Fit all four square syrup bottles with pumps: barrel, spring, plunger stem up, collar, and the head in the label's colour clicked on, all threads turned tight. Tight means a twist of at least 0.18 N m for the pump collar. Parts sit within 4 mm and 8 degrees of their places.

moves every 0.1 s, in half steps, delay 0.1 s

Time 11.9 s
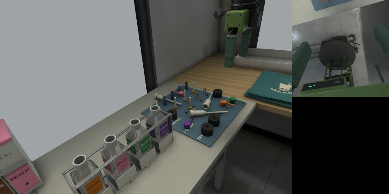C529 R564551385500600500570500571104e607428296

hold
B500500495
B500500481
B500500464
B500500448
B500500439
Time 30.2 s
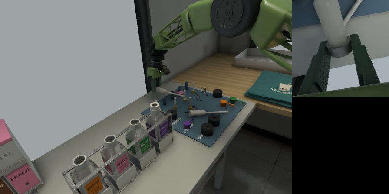C529 R496611459483598485444478420032e560512374

R494400412473468563500
R493396409478474567500
R493396407488482571500
R494396405495488573500
R497396408504496571500
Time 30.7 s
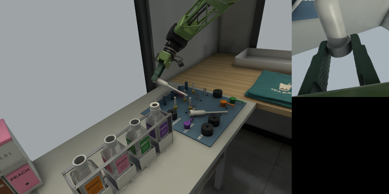C529 R494585435439569461488444418032e576490368

R499400411509504568500
R500404411517512562500
R503410416522520557500
R505414419526528550500
R506418423528532543500
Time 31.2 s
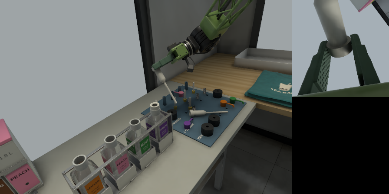C529 R494559412407529476510457410032e588465351

R506422423530536535500
R507428427532540527500
R509434432532544519500
R510440437530544510500
R511446441528544505500
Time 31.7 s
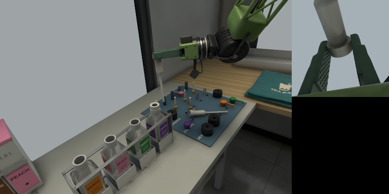C529 R497540393401505517483485403032e592445326

R511458451524538502500
R510468463519528499500
R505484481509516498500
hold
hold
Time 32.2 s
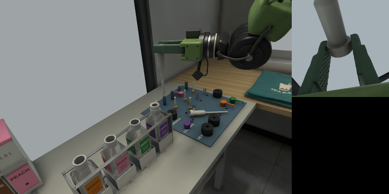C529 R499531383409499541459500409032e593435305

hold
hold
B498506500
B494518500
B490531500
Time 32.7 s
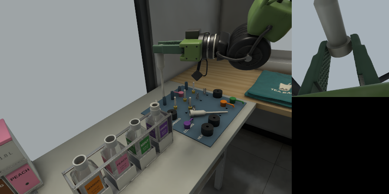C529 R498531382409499541459499409032e593434305

B486543501
B483552501
B481558500
R498500499 B480559500
B481557500
